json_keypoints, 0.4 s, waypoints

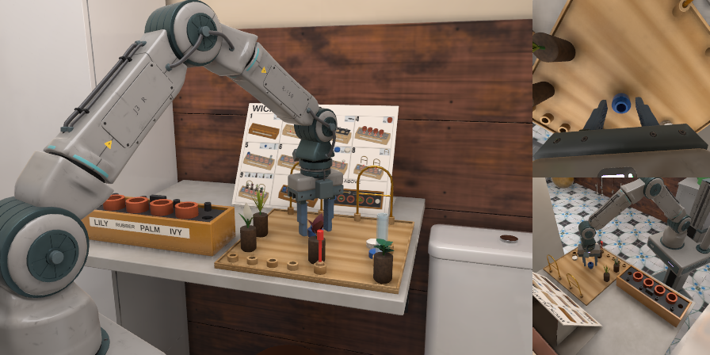R 641 -30 43, 0 0 -100, 92 -39 0, 51. Camera -190 -641 427, 72 65 -25, 67 -75 -2
{"arm": {"points": [641.0, -30.2, 163.5, 609.0, -16.3, 43.4, 674.0, -43.7, 43.6]}}

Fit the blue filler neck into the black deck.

{"arm": {"points": [640.8, -30.2, 163.6, 632.1, -26.0, 43.6, 650.9, -33.9, 43.7]}}
